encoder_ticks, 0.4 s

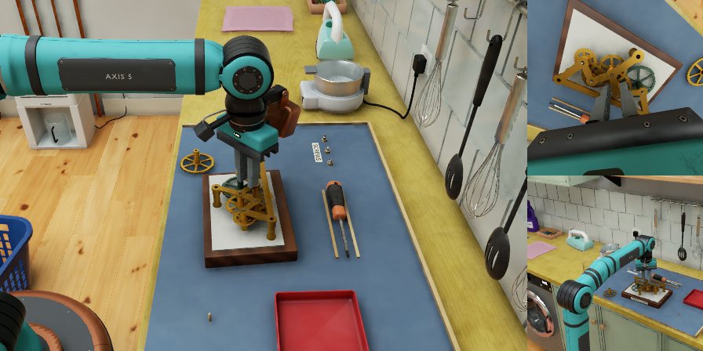R joints -4 0 93 0 87 -41, 655 38 116, 0 0 -100, -70 71 0, 17. Camera 654 -714 694, 3 79 -61, 100 -4 1
2007,2045,3108,2050,3037,1584,17

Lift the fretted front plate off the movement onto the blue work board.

2007,2045,3128,2050,3017,1584,17
